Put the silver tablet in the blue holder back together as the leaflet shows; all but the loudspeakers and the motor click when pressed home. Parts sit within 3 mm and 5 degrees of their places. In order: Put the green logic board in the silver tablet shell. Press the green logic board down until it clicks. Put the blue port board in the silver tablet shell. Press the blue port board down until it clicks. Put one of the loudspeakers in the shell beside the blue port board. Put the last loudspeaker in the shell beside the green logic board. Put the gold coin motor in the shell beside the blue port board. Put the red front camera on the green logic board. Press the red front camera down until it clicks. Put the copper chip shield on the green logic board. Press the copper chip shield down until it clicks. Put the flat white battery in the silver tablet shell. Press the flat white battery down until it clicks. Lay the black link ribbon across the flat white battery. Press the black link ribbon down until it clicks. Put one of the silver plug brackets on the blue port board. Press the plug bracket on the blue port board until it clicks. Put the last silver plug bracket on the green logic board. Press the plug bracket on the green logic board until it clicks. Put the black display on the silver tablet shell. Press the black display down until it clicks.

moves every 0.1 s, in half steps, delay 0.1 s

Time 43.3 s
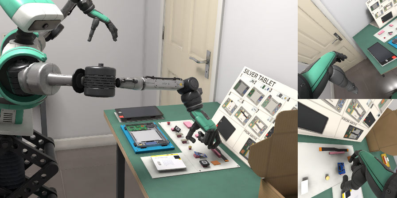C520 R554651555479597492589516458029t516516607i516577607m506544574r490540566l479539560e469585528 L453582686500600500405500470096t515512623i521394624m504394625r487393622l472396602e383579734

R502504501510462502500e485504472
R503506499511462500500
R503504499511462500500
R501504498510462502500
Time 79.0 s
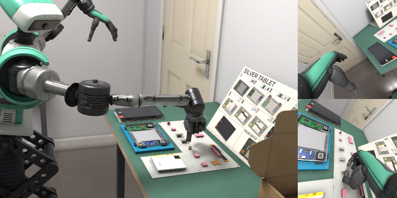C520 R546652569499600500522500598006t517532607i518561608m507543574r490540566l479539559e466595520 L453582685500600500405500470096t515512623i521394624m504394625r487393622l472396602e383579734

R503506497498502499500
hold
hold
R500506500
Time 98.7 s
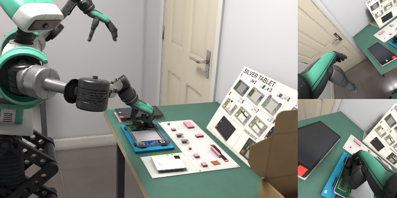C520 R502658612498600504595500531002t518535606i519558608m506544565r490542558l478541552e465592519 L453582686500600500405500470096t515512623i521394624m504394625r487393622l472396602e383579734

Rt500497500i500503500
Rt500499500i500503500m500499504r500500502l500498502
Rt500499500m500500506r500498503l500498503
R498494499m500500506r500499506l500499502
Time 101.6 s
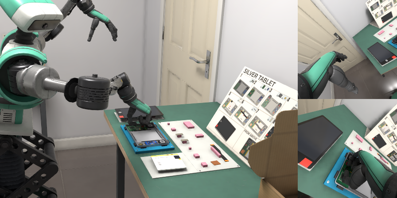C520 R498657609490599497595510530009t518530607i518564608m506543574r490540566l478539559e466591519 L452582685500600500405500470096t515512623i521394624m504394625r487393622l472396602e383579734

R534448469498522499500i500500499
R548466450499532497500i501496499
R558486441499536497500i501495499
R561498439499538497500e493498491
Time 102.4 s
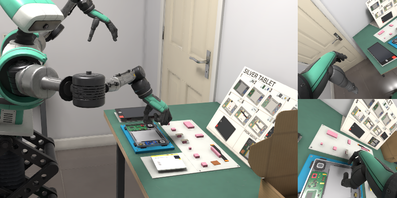C520 R515648592491600499599509494017t517525607i517569608m506543574r490540566l478539559e463588515 L453582686500600500405500470096t515512623i521394624m504394625r487393622l472396602e383579734

R561502440499540497500
R563500441499538497500
R563500441497538497500
R561498440497540497500
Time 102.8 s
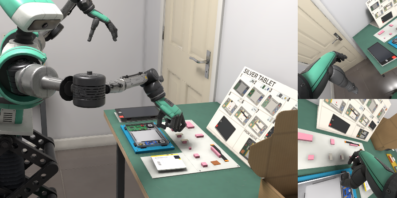C520 R529649579493600500593507463017t517525607i517569608m506543574r490540566l478539559e463588516 L453582686500600500405500470096t515512623i521394624m504394625r487393622l472396602e383579734

R561498440498540495500e513496520
R561500440498540495500
R561500440497540497500
R561500440499538497500
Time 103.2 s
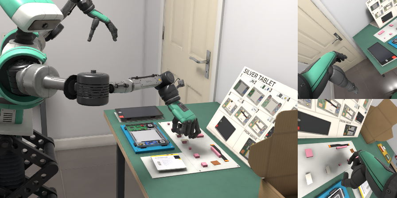C520 R542649566496600500579504439017t517525607i517569608m506543574r490540566l478539559e466588520 L453582686500600500405500470096t515512623i521394624m504394625r487393622l472396602e383579734

R563500441497538497500
R561500439498540495500
R563500441498540495500
R560510442497538497500
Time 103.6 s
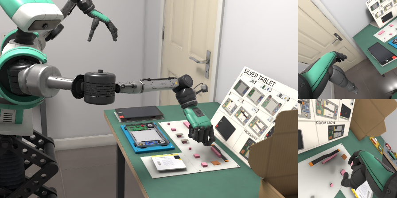C520 R555649554497600500559502419017t517525607i517569608m506543574r490540566l478539559e470590528 L453582685500600501405500470096t515512623i521394624m504394625r487393622l472396602e383579734

R554518451497536497500
R535532467499524497500
R517540485499510497500
R504530495
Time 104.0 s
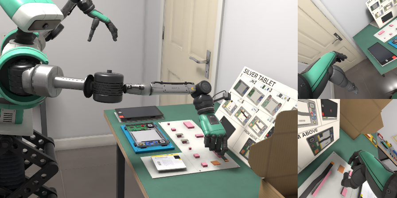C520 R565652544499600500538500408017t517525607i517569608m506543574r490540566l478539559e475594542 L453582686500600501405500470096t515512623i521394624m504394625r487393622l472396602e383579734

hold
hold
hold
R500506500
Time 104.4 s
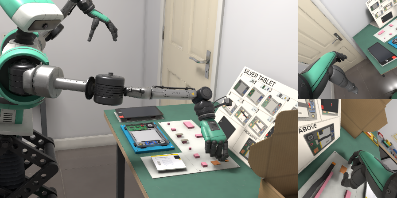C520 R566656543500600499537500407017t517525607i517569608m506543574r490540566l478539559e475596543 L453582685500600500405500470096t515512623i521394624m504394625r487393622l472396602e383579734

R501512498
R501522498501500498500
R500524500
R498522499e499502502
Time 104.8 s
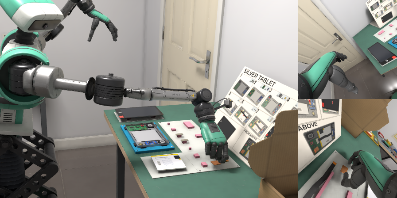C520 R566657543500600499537499407017t517525607i517569608m506543574r490540566l478539559e475597544 L453582686500600500405500470096t515512623i521394624m504394625r487393622l472396602e383579734

R500514500e500500504
R500506500
hold
hold
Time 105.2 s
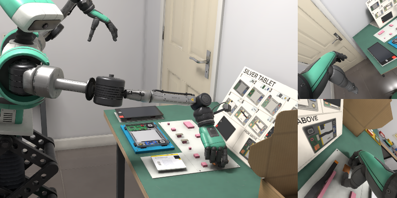C520 R566661543501600499537499407017t517525607i517569608m506543574r490540566l478539559e475598544 L453582686500600500405500470096t515512623i521394624m504394625r487393622l472396602e383579734

hold
Rt500503500i500495500
hold
Ri501495500
Rt501503499i501495500
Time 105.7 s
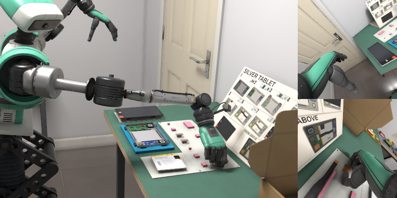C520 R566662543500600499537499407013t517527607i517565608m506543574r490540566l478539559e475598544 L453582686500600500405500470096t515512623i521394624m504394625r487393622l472396602e383579734

Rt501503500
R500502500t500500499i500499499m500500499
Rt500503498i500497498m500500497r500500497l501500498
R500502500
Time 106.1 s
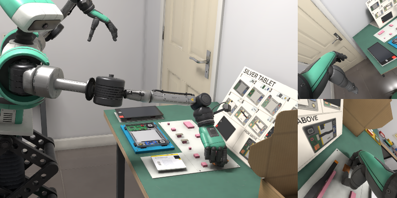C520 R566661543501600499537499407012t517527607i518564608m506543574r490540566l478539559e475598544 L453582686500600500405500470096t515512623i521394624m504394625r487393622l472396602e383579734

Rt500504499i500495499m500500497r500500497l501501497
Ri501495499m500500497r500500497
Rm500500497l500500498
Rm500500497r500500497l500500498
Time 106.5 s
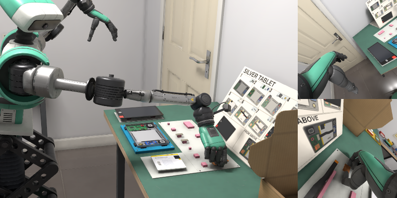C520 R566661543500600500538499407011t517528607i518564608m506544570r490540562l479540556e475598544 L453582686500600500405500470096t515512623i521394624m504394625r487393622l472396602e383579734

hold
R500490500m500500497r500501498l500501498
R500472500
R491448507
R475430520m500501499r500501499l500501499
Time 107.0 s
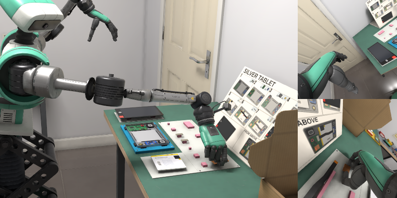C520 R566660543500600500537499407011t517528607i518564608m506544566r490540559l479540553e475597543 L453582686500600500405500470096t515512623i521394624m504394625r487393622l472396602e383579734

R452436539502502501500
R431464558504502501500
R417490568504502501500r500501499e486484455
R413500573503504503500e489488470
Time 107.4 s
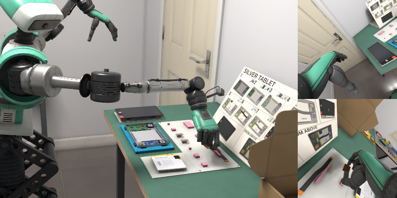C520 R557648550501600501537500407012t517528607i518564608m506544565r490541558l478542552e472591534 L453582686500600500405500470096t515512623i521394624m504394625r487393622l472396602e383579734

R413502573503504503500e492492482
R413502573505504504500e494498487
R413500573e498498495
R413500573505504504500e501500503
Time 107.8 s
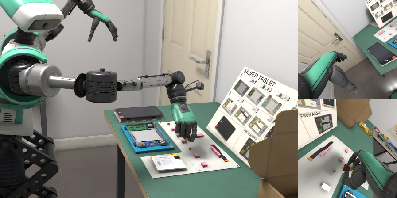C520 R540648565500600503535502406012t517528607i518564608m506544565r490542557l478542552e470589529 L453582686500600500405500470096t515512623i521394624m504394625r487393622l472396602e383579734

R414500575e504500510
R412502574505504504500e507500516
R412502574e508484523
R414498575503504503500e509466532
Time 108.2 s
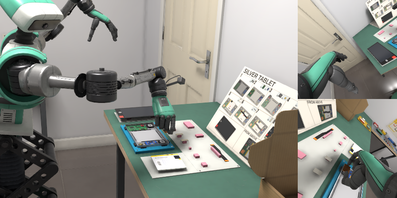C520 R522648580499600505533505406012t517528607i518564608m506544565r490542557l478542552e471589530 L453582686500600500405500470096t515512623i521394624m504394625r487393622l472396602e383579734

R414500575503504503500e509450542
R412500574505504504500e508448551
R413504573e506454554
R416512570503504503500e507466559
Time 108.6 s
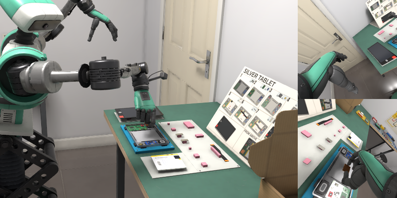C520 R505648595498600507530508405012t517528607i518564608m506544565r490542557l478542552e472580537 L453582686500600500405500470096t515512623i521394624m504394625r487393622l472396602e383579734

R432524557503504503500e508488551
R461536532
R486534514
R497520503502500501500
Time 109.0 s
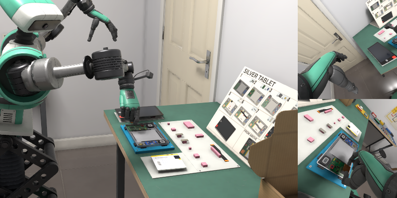C520 R492653606498600509528509405012t517528607i518564608m506544565r490542557l478542552e474577547 L452582686500600500405500470096t515512623i521394624m504394625r487393622l472396602e383579734

hold
hold
R500498500
hold
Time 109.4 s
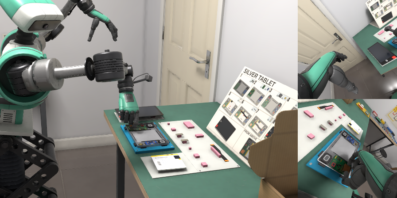C520 R491655606497600510528510405012t517528607i518564608m506544565r490542557l478542552e474579548 L453582685500600500405500470096t515512623i521394624m504394625r487393622l472396602e384579734

hold
R501498498
hold
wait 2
R500502500499498504500
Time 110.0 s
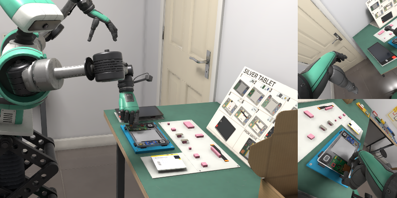C520 R491655606497599510528510405012t517528607i518564608m506544565r490542557l478542552e474579547 L453582686500600500405500470096t515512623i521394624m504394625r487393622l472396602e383579734

R499504502497498507500
R499508502498498510500
R501510503498498510500
R500510500
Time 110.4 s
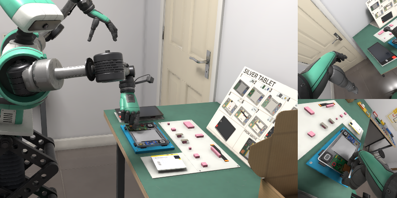C520 R491656606492599508529510405012t517528607i518564608m506544565r490542557l478542552e474579548 L453582686500600500405500470096t515512623i521394624m504394625r487393622l472396602e383579734

R500508500499498504500
hold
hold
hold
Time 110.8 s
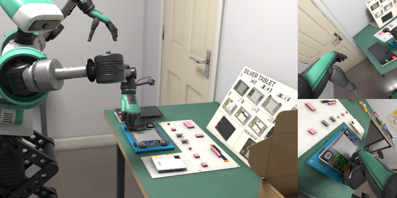C520 R491658606489599507530510405012t517528607i518564608m506544565r490542557l478542552e475581549 L453582686500600500405500470096t515512623i521394624m504394625r487393622l472396602e383579734

Rt500501499i500497499
Rt500499500i500499500
Ri500501500
Rt500498500i500502500
Rt500497500i500503500
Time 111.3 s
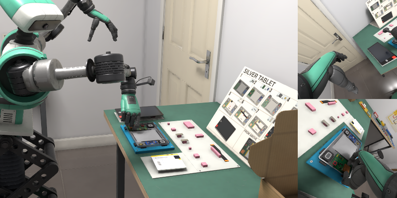C520 R491658606489599507530510405012t517527607i518564608m506544565r490542557l478542552e475581549 L453582686500600500405500470096t515512623i521394624m504394625r487393622l472396602e383579734

Rt500499500i500503500m500499504r500498503l500499502
Rm500500506r500497504l501498505
Rm500499507r500499506l500499504
R497498501501500498500t500500499m500500505r500500504l500500503
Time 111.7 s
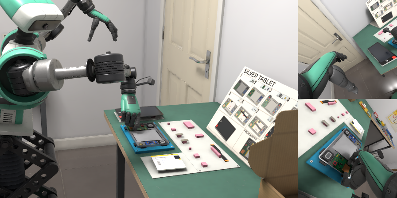C520 R491657606489599507530510405016t517525607i518568608m506544568r490540560l478540554e475581549 L453582686500600500405500470096t515512623i521394624m504394625r487393622l472396602e383579734

R497492503m500500503r500501503l500500502
R493492512502500494500i499500499m500500502r500500502
R486494524502502490500r500500502
R482498527502502490500l500500501
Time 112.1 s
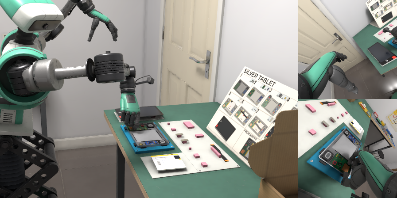C520 R491657607490599508530510405016t517525606i518568608m506544573r490540564l478540558e475580549 L453582686500600500405500470096t515512623i521394624m504394625r487393622l472396602e383579734

R487498523501502492500
R493498512501500496500
Rl501499501
R500500500
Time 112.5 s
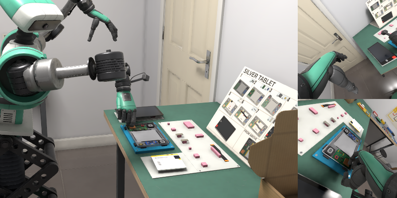C520 R488656612497600509530510405015t517525606i517568607m506543574r490540566l478540559e475580553 L453582686500600500405500470096t515512623i521394624m504394625r487393622l472396602e383579734

R500500500
hold
hold
R500502500501500498500
R502504501501502498500
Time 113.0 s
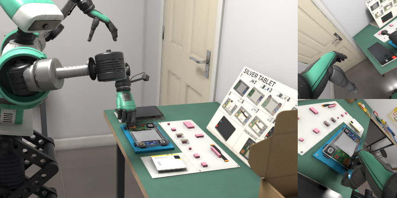C520 R488656612497600509530510405015t517525606i517568607m506543574r490540566l479539560e475580553 L453582686500600500405500470096t515512623i521394624m504394625r487393622l472396602e383579734

R500510500
R499514502
R497514501e500502504
R497514501e500498506
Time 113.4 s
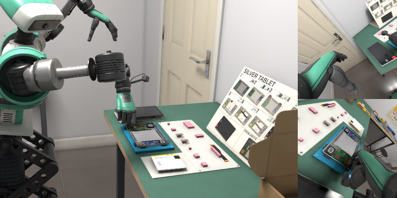C520 R489657612498600510529510405015t517525606i517568606m506543574r490540566l479539560e475581553 L453582685500600500405500470096t515512623i521394624m504394625r487393622l472396602e383579734

R499514502i500501503e500502504
hold
Ri499502504
hold
Ri499502505
R497518501i499503505
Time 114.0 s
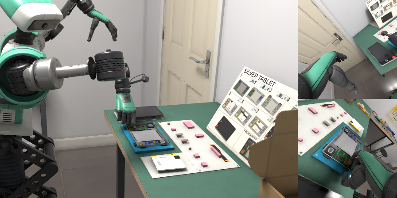C520 R489658612499600509529509405015t517525606i518567605m506543574r490540566l479539560e475580554 L452582685500600500405500470096t515512623i521394624m504394625r487393622l472396602e383579734

R497522501i499503505
Ri499503505
Ri499504506
hold
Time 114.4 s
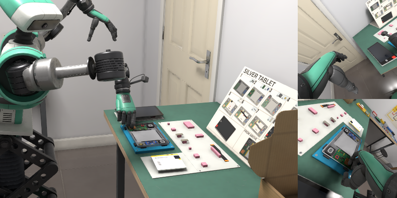C520 R489658612499600508529508405015t517525606i518567606m506543574r490540566l479539560e475580554 L452582685500600500405500470096t515512623i521394624m504394625r487393622l472396602e383579734

Ri499505506
R497518503i498505506
R497500503i498506506
R501478498i498506506
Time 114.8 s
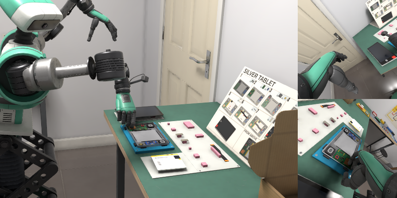C520 R489658612499600508529508405015t517525606i517567607m506543574r490540566l479539560e475580554 L452582685500600500405500470096t515512623i521394624m504394625r487393622l472396602e383579734

R510456474501500503500
R526442446i500501500e485458446
R539456419498502499500i501497496e479452433
R547482405496504499500i501496496e477470428
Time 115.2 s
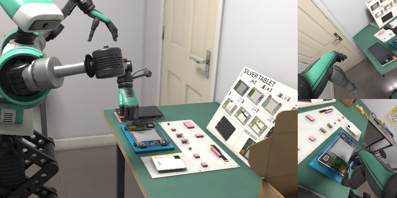C520 R492649605498600509529509405017t517525606i516572612m506543574r490540566l479539560e474576548 L453582686500600500405500470096t515512623i521394624m504394625r487393622l472396602e383579734

R550498397496504500500i501497497e479494425
R553502396496502500500e478508422
R553500396494502498500e475510428
R551498395494504498500e474514431
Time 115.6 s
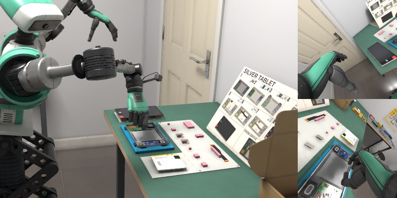C520 R502648584498600506527507404016t517525606i517568608m506543574r490540566l479539560e469573533 L453582686500600500405500470096t515512623i521394624m504394625r487393622l472396602e383580734

R548500397494504498500
R550500397
R553502396494502498500
R555500397494504498500
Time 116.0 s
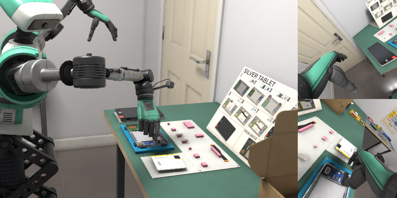C520 R511648566499600504525504403015t517525606i517568608m506543574r490540566l479539560e463576519 L452582685500600500405500470096t515512623i521394624m504394625r487393622l472396602e383579734

R552500398494504498500e474508464
R548500403e478508469
R538506422496502499500e485510479
R525512450496502499500e493514486
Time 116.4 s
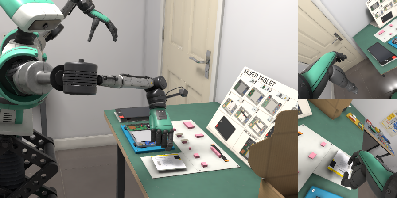C520 R523649543500600501523501403015t517525606i517568608m506543574r490540566l479539560e458578511 L453582686500600500405500470096t515512623i521394624m504394625r487393622l472396602e383579734

R512512477
hold
R500498500
hold
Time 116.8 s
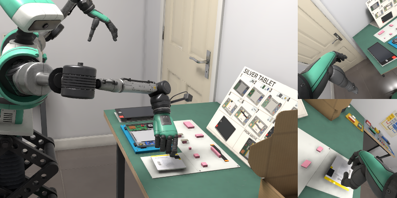C520 R525650538500600500522500403015t517525606i517568608m506543574r490540566l479539560e457580509 L453582686500600500405500470096t515512623i521394624m504394625r487393622l472396602e383579734

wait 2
Rt500500502i500501502m500500501
Rt501495509i500509511m499501512
Rt502481517i501523517m498510532
Rt501470515i503532513m499538546
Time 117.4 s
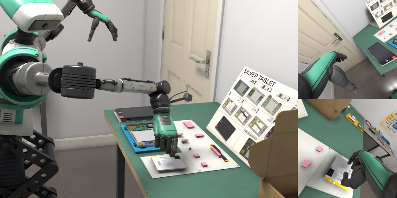C520 R525650538500600500522500403016t517525607i517569609m506543575r490540566l479539560e457580509 L453582686500600500405500470096t515512623i521394624m504394625r487393622l472396602e383579734

R500500500t499470508i505524505m501559537
Rt497480500i506511500m502546517
Rt497491498i504505499m502528502
Rm500511499
